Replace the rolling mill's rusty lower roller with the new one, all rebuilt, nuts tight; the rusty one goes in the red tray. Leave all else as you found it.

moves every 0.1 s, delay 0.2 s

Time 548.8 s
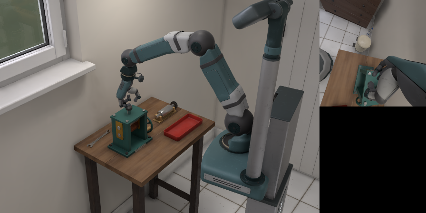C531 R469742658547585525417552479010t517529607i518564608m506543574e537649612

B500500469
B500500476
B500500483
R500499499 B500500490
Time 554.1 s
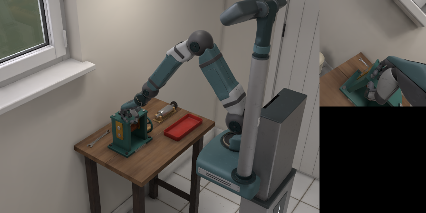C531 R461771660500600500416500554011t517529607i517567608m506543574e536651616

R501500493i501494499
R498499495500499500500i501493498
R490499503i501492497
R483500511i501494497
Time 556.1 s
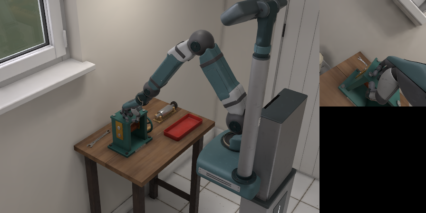C531 R462771661500600500417499555009t516531606i517565608m506543574e536651617

R496501494t501499500
R497501493i501497499
R499501493500499500500
R501501493i501496499
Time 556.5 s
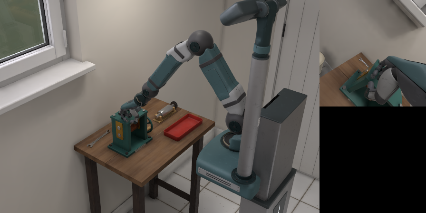C531 R461771660500600500416500554011t517530606i517567609m506543574e536651616

R501500493500499500500i501494498
R498499495500498499500
R490499503i501492497
R483500511500500500500
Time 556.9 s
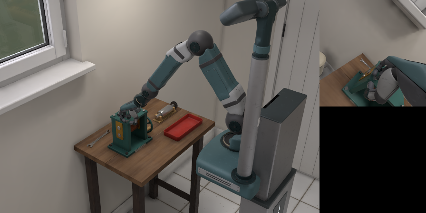C531 R460771657500600500415500553012t518529606i518568609m506543574e536651615

R487501512i499500500
R496502509500501500500i499503501
R502501506500502501500
R503501506
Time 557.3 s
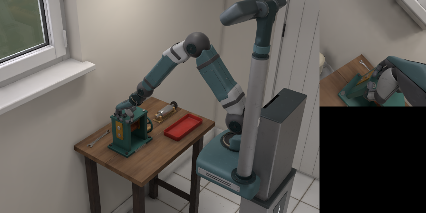C531 R455771660501600500415501552010t519528607i518562607m506543574e533653617

R503501506500501500500t496502500
R503501507500501500500
R502502508
R499502509500501500500t490504498
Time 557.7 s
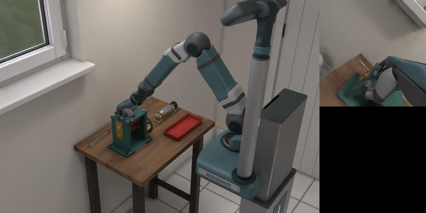C531 R456771662500600500416500554011t524527607i518564607m506543574e533653618

R498500508t492505497
R501499505500501500500
R511498495t499503499
R519499487t503500500
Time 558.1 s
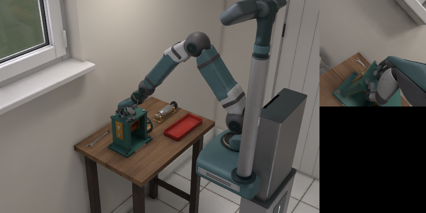C531 R457771665500600500417500555009t514530606i518564607m506543574e533654619

R513500487500499500500t504498501
R503502491
R497502495500499500500
R496502495
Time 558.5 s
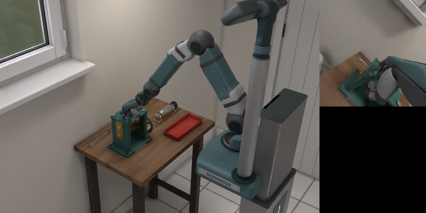C531 R462771661500600500417500555009t517530606i517565608m506543574e536651617

R496501494500498500500
R497501493
R499501493500498499500i501496499
R501500493
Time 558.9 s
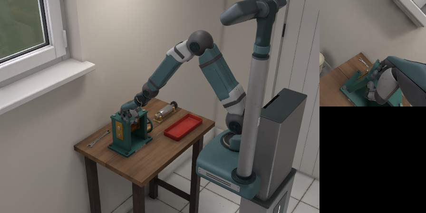C531 R461771659500600500416500554011t517530606i517567608m506543574e536651616

R501500494500499500500i501495499
R498499496500499500500i501494498
R489499504
R482499511i500496498
